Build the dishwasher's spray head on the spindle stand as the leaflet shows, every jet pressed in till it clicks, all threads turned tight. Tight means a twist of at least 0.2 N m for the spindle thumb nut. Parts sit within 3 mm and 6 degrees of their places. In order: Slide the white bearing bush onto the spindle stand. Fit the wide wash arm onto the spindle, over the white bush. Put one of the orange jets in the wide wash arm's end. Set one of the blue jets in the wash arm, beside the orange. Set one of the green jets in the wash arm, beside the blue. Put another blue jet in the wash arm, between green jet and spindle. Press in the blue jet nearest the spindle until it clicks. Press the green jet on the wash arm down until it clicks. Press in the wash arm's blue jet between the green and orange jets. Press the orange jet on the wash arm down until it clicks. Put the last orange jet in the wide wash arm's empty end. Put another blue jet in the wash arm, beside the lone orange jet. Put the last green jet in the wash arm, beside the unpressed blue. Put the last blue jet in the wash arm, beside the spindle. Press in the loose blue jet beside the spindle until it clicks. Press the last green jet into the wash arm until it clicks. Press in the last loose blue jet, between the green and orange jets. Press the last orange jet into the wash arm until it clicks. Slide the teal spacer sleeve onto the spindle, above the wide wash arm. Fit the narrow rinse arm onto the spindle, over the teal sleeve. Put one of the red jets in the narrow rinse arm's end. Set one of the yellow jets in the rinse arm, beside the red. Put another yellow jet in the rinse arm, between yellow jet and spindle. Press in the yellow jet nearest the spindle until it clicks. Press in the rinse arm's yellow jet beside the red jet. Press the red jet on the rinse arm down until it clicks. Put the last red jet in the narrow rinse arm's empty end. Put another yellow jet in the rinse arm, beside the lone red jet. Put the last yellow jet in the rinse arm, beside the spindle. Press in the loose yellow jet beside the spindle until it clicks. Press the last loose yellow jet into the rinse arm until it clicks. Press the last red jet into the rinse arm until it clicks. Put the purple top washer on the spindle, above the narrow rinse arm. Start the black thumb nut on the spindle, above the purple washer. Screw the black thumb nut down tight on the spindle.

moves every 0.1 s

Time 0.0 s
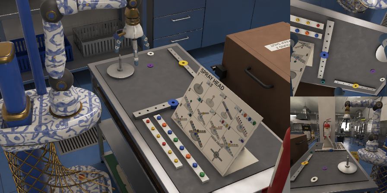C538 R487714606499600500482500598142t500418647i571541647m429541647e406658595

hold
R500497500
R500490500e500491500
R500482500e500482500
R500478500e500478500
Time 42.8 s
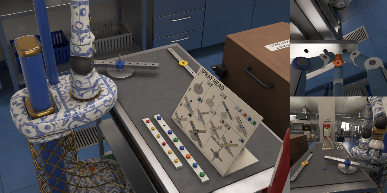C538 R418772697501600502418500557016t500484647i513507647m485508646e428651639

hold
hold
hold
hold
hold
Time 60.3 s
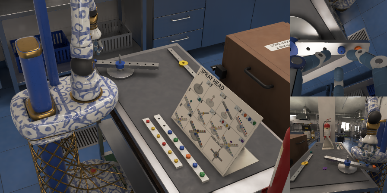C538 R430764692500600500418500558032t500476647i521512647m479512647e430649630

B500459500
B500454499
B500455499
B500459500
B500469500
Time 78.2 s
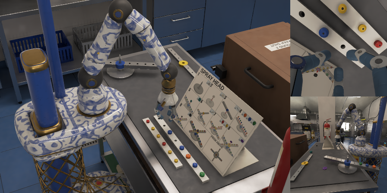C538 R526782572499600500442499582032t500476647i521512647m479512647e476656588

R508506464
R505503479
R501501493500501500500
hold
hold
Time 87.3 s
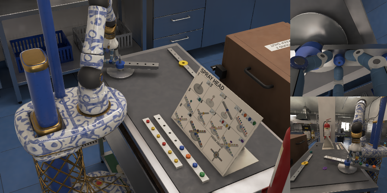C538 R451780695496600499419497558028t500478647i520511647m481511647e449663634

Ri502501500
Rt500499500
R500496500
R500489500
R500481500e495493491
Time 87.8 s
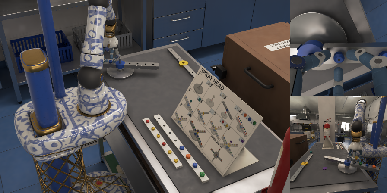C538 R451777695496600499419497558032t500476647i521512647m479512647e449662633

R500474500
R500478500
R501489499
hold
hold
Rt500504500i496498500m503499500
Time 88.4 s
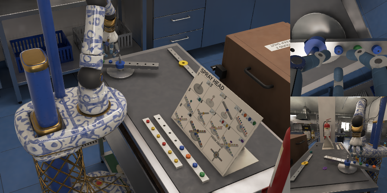C538 R451770695496600499419497558032t500476647i521512647m479512647e448659629

Rt500506500i494497500m505498500
Rt500506500m505498500
Rt500506500i494497499m505497500
Rt500506500i494497500m505497500
Rt500506500i495497500m505497500
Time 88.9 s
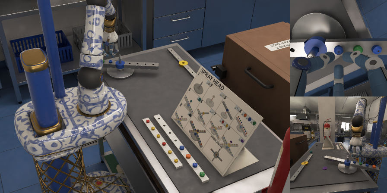C538 R451770695496600499419497558016t500485647i513508647m486509647e448660629

Rt500506500i495497500m505497500
Rt500506499i494496499m505497499
Rt500506499i494497499m505497499
Rt500506500i495497500m505497500
R499502500t500504500i496498500
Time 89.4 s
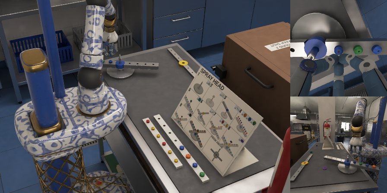C538 R451770695496600499419497558000t500493647i507504648m492505647e448660629

R498513500t500502500i498498499
R498524500t500506497i492495496m506496497
R498524500i493495496
R498517500
R498510500t500507497i491494495m508495496
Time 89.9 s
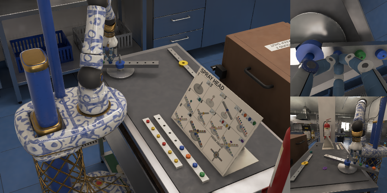C538 R450778695496600499419497558000t500493647i506504648m493505648e448662633

Rt500508496i490493494m509494495
hold
hold
R498496500
R495486500
R481485501i490494494
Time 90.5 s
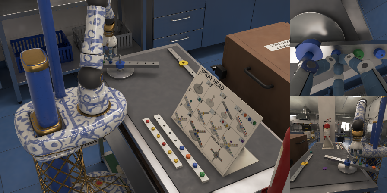C538 R449775695496600499419498558000t500494647i506504648m493504647e448661632

R468494502t500509496i489493493m510494494
R472506503
R486514501
R495516500t500508496i490494494m509495495
R498514500
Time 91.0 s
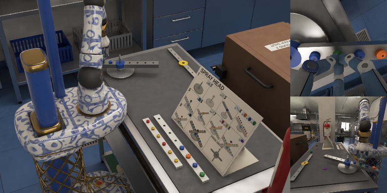C538 R439778696496600499419498558000t500494648i506504648m494504647e444663634

R499509500m508495495
hold
R499508500
hold
hold
R500498500
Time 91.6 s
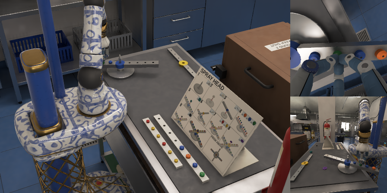C538 R439778696497600499419498558000t500494647i506504648m493504647e444663634

R498488500
R488485501
R478488501i490493494
R474499502t500509495i489493493m510494494
R478507502
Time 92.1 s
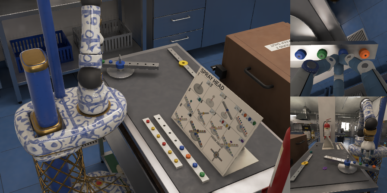C538 R430775697497600499418498558000t500494647i506504648m493504647e441662633

R487511501
R495512501
R498513500t500506498i493495496m506496497e496505507
R499512500t500505498i494496496m505497497
R499509500t500506497i492494495m507495496
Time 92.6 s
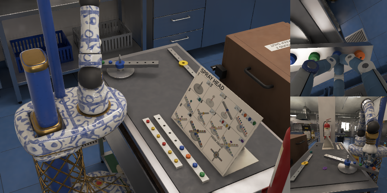C538 R427779697497600499419498558000t500495647i506505648m493505647e439664636

R499508500t500508496i489492493m510493494
hold
hold
R500497500
R499486500
R488483501
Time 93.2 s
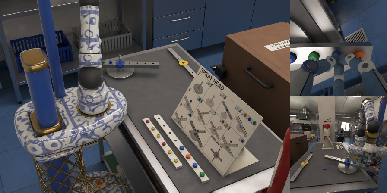C538 R427777697497600499419498558000t500494647i506504648m493504647e439663634

R477488501
R474499502
R478508502
R488512501
R495513500
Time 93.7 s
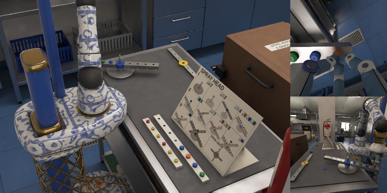C538 R416777698497600499419498558000t500494647i506504648m493504647e434664636

R499514500t500506498i492495496m506496497
R499513500t500505497i494496496m505497497
R499509500t500505497i492495495m507496496
R499508500t500507496i489492493m509494494
Rt500508496
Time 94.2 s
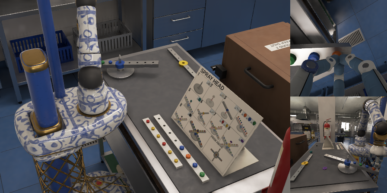C538 R416780698497600499419498558000t500495646i506505648m493505647e434665638

Rm510493495
Rt500508497
R500508500
R500509500
hold
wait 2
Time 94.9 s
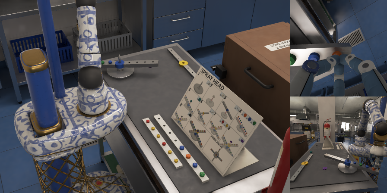C538 R416781698497600500419498558000t500495647i506505648m494505647e434665638

R501500500
R501492500
R501487500
R502481499t500508496
R505475499i490493494m509494495
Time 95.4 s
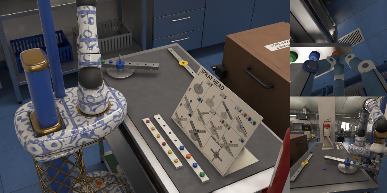C538 R417775698496600499419498558000t500494647i506505648m494504647e435663635

R508472499t500508496
R513470499
R515472498t500507496m508494495
R510482499
R504494500t500505498i494495497m505497497
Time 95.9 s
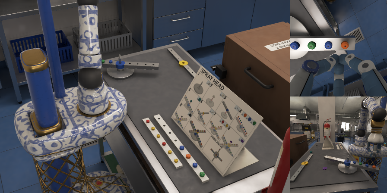C538 R422761697496600499419497558000t500494647i506504648m493504647e438658628

Ri493495496m505496497
Rt500505497i494496496m505497497
Rt500504497i494496496m504497497
Rm505497497
Rt500505497i493496496
R510501494t500503498i496497497m504498497
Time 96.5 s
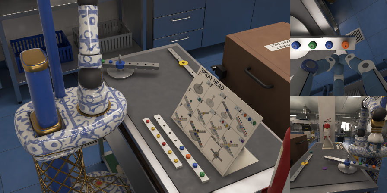C538 R422761698496600499419498558000t500494647i506504648m493504647e438658628

R527502483t500494500i504502499m497502499
R540503475t500485500i512507499m489507500
R545504470t500484499i515508499m486508500
R545505469500501500500t500488499i512507500
R545505468t500494500m494503500
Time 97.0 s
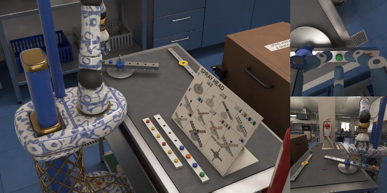C538 R442763685496600500419497558028t500478646i519511646m481511646e444653618

R544504468499502499500i502501500
R543504467499503499500t500500501
R542504465499503499500
R542504464499503499500
R541504464499503499500
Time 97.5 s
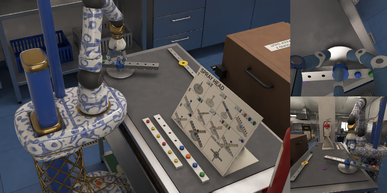C538 R465766666496600500422497562032t500476647i521512646m479512647e448650607

R539504463499504499500
R538504462499505499500
R538504460499505499500
R538504460499505499500
R536504459499505499500
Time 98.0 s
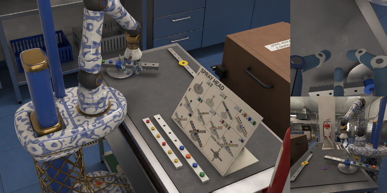C538 R486768645497600500427498568032t500476647i521512646m479512647e450649599

R535504458499506499500
R534504458499506499500
R534504457499506499500
R533505456499507499500
R532505454499507499500
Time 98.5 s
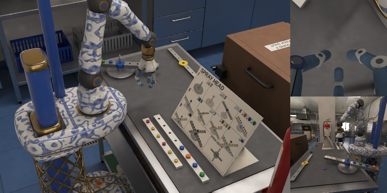C538 R504770622497600500435498576032t500476647i521512646m479512647e455649596

R530505453499507499500e512503500
R529504454499507499500e514503501
R529504453499507499500
R528505452499508499500
R526506452499508498500
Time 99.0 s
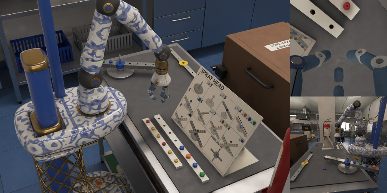C538 R519773597498600501446498584032t500476647i521512646m479512647e464651595

R525506451499507499500
R525506450499507499500
R523506451499506499500
R521506451499506499500
R520506450499506499500
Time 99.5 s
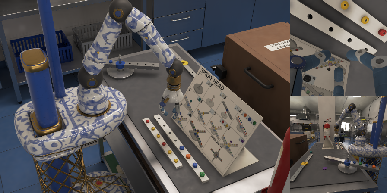C538 R531776571499600501457499590032t500476647i521512646m479512647e477656590

R520507448499505499500e526514486
R518507448499505499500e526515485
R517507449499504499500e524516481
R516507449499503499500e522517477
R515508449500503499500e521519475
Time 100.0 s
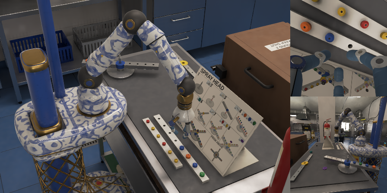C538 R541780542499600500464500593032t500476647i521512646m479512647e491664580

R513508452
R511507458499501499500
R508505471
R504502487
hold
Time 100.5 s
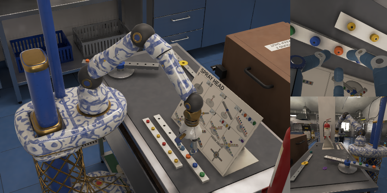C538 R546783524500600500466500594032t500476647i521512646m479512647e498672569

hold
hold
R500509500
R500518500
R500519500
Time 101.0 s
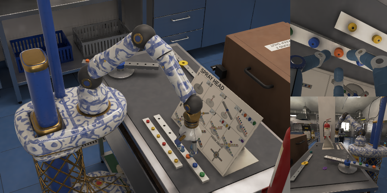C538 R546787524500600500466500594032t500476647i521512646m479512647e499674569

R499514501
R499511501
R500509500
R500506500
R500502500
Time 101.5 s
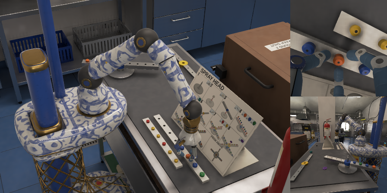C538 R546793524500600500466500594032t500476647i521512646m479512647e501676568

hold
hold
Rt500504500i498499500m502498500
Rt500506500i496497500m504497500
Rt500506499
Rt500506500i496497500m504498500
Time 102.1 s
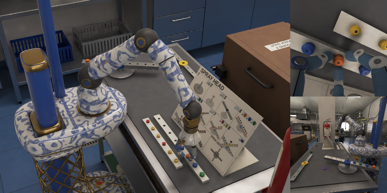C538 R546793524500600500466500594024t500481647i518510646m482510647e501676567

Rt500505500i496498500m505498500
Rt500505500i496498500m504498500
Rt500500499i496498500m501500500
Rt500503498i498499498m503498498
Rt500507497i494496496m508495496
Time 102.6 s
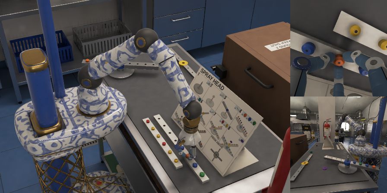C538 R546793524500600500466500594018t500485647i515509646m484509647e501676567

Ri494496496
R500499500t500505498i495497498m507496497
R500495500m506496497
R500491500
R500485500
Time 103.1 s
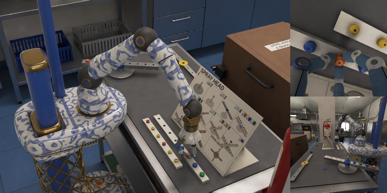C538 R546790524500600500466500594017t500485647i515508646m485509647e500675568

R500481500
R499478500
R500477500e493491507
R499485500
hold
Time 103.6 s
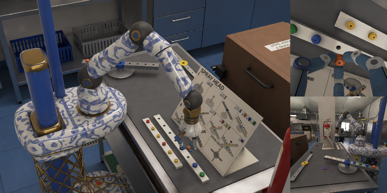C538 R545781524500600500466500594017t500485647i515508646m485509647e497671570

R500500500
hold
R500499503
R496496519
R492491538
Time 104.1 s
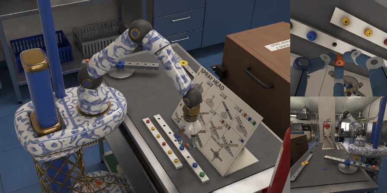C538 R545780530500600500466500594017t500485647i515508646m485509647e496669572

R490488549500498500500
R489489552500497501500t500505498i493497497m506495497
R489490552501497501500t500506498m507495497
R490491552501496501500t500506497i492496496m508494496
R489491552501495501500t500507497i492496496e479488522
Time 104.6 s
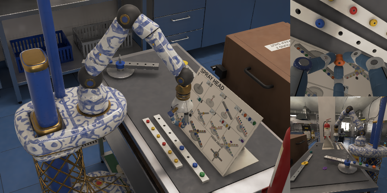C538 R539774558500600500461500592016t500486647i514508646m485509647e484659585

R489492552501495500500e479489521
R490492551500494500500m509494495
R489493552500494501500
R489494552501494501500
R490494552501493501500
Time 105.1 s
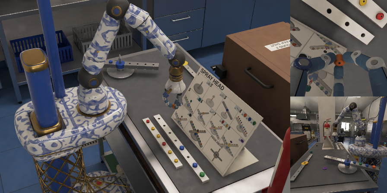C538 R533770586500600500451500587016t500486647i514508646m485509646e473654594

R489495552501492501500
R489496553501492500500
R489496551501493500500
R489496552501493501500
R489497553501492501500
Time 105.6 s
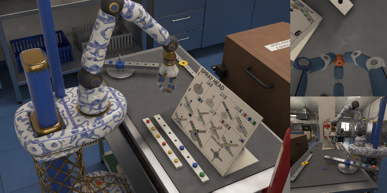C538 R527768614499600500439500579016t500486647i514508646m485509646e467653600

R490498553501492500500
R490499552501492500500
R489500552501492500500e498505519
R489500552501492500500e499506521
R489501552501492500500
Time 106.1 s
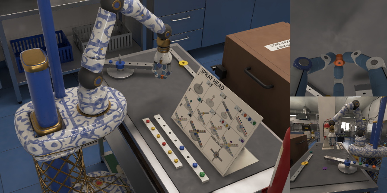C538 R522768642500600500428500569016t500486647i514508646m485509646e465655609

R489502552501493500500
R489502553501494500500
R490503552501494500500
R489505552501494500500
R490506551501495500500
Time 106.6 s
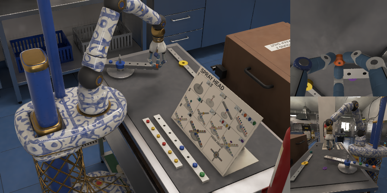C538 R516770671499600500420499560016t500486647i514508646m485509646e467661622

R490507549501496500500
R491507544e500516526
R492506536e498514522
R495504521
hold
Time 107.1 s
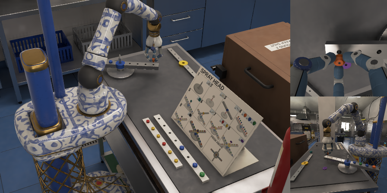C538 R512773689499600500419499558016t500486647i514508646m485509646e468669634

hold
hold
R500504500
R501508500
R501508500
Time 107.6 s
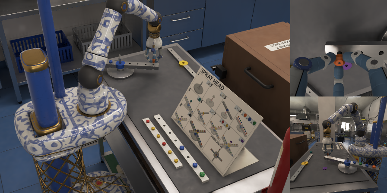C538 R512776689499600501419499558016t500486647i514508646m485509646e468669635

R500507500
R499507500
R499507500
R500506500
R500505500
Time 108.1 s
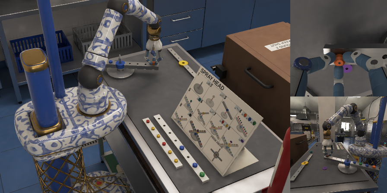C538 R512779689499600501419499558016t500486647i514508646m485509646e469671636

hold
hold
hold
Rt500503499i496498498m504497498
Rt500499500i499500500m501500500
Ri501500500m499500500
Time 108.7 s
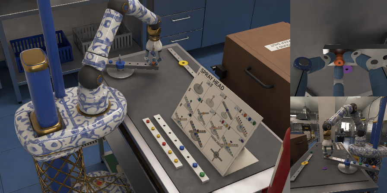C538 R512780689499600501419499558017t500485647i515509646m485509647e469671636

Rt500499500i501501500m499501500
Rt500498500i502501500m498501500
Rt500497500i502502500m498501500
Rt500493500i505503500m495503500
Ri504502500m497502500
